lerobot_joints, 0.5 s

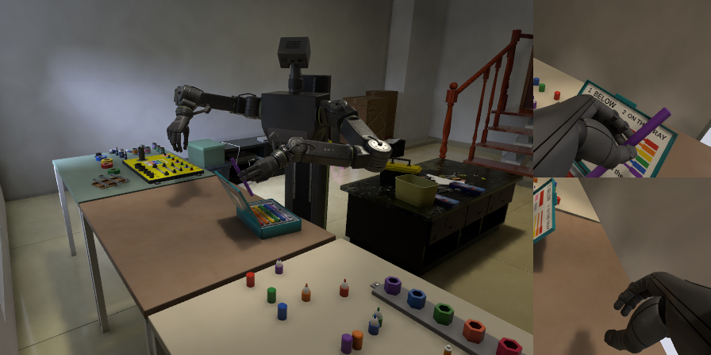R joints 106 52 -95 102 76 -67 44, 577 -203 216, 0 0 -100, 98 18 0, 26, tips 12 20 105, 20 58 105, 5 58 105, -8 34 56, -18 33 50. L joints 58 48 -64 111 26 -40 116, 600 75 163, 32 -81 -48, -94 -34 -6, 7, tips 13 -28 105, 20 -48 106, 5 -47 105, -9 -36 47, -18 -35 43. Torso joints 607. Base. Camera 1523 690 517, -83 -47 -31, -50 87 0
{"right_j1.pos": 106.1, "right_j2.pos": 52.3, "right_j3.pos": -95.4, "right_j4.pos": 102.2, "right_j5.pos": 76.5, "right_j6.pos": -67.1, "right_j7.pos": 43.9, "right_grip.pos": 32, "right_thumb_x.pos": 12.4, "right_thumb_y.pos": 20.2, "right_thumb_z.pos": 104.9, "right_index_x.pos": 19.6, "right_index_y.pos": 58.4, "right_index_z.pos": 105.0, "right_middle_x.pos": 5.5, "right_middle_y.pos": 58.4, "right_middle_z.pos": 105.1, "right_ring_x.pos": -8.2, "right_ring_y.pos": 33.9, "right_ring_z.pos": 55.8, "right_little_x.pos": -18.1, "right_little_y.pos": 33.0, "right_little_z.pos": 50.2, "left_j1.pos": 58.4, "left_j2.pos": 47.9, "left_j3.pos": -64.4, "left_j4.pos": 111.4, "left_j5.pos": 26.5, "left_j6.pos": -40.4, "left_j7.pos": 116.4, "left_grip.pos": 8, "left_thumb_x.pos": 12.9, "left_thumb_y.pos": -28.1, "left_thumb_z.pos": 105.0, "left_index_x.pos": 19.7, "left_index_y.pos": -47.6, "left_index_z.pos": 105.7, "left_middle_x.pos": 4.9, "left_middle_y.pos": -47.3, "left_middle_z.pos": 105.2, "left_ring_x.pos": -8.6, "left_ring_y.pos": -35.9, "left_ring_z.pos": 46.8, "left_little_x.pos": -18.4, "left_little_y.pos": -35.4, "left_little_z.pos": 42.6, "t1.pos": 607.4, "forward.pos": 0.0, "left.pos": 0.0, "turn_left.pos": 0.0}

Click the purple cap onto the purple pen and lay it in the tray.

{"right_j1.pos": 106.0, "right_j2.pos": 52.3, "right_j3.pos": -95.4, "right_j4.pos": 102.2, "right_j5.pos": 76.5, "right_j6.pos": -67.1, "right_j7.pos": 43.8, "right_grip.pos": 32, "right_thumb_x.pos": 12.6, "right_thumb_y.pos": 20.3, "right_thumb_z.pos": 104.9, "right_index_x.pos": 19.6, "right_index_y.pos": 59.2, "right_index_z.pos": 105.0, "right_middle_x.pos": 5.4, "right_middle_y.pos": 59.1, "right_middle_z.pos": 105.2, "right_ring_x.pos": -8.2, "right_ring_y.pos": 33.4, "right_ring_z.pos": 55.8, "right_little_x.pos": -17.9, "right_little_y.pos": 33.1, "right_little_z.pos": 49.7, "left_j1.pos": 79.1, "left_j2.pos": 59.8, "left_j3.pos": -83.7, "left_j4.pos": 108.1, "left_j5.pos": 75.0, "left_j6.pos": -39.4, "left_j7.pos": 50.5, "left_grip.pos": 0, "left_thumb_x.pos": 14.4, "left_thumb_y.pos": -44.0, "left_thumb_z.pos": 99.9, "left_index_x.pos": 18.2, "left_index_y.pos": -39.7, "left_index_z.pos": 102.8, "left_middle_x.pos": 4.3, "left_middle_y.pos": -39.5, "left_middle_z.pos": 102.3, "left_ring_x.pos": -8.9, "left_ring_y.pos": -35.3, "left_ring_z.pos": 46.7, "left_little_x.pos": -18.1, "left_little_y.pos": -35.3, "left_little_z.pos": 42.5, "t1.pos": 607.3, "forward.pos": -0.1, "left.pos": -0.2, "turn_left.pos": 0.0}
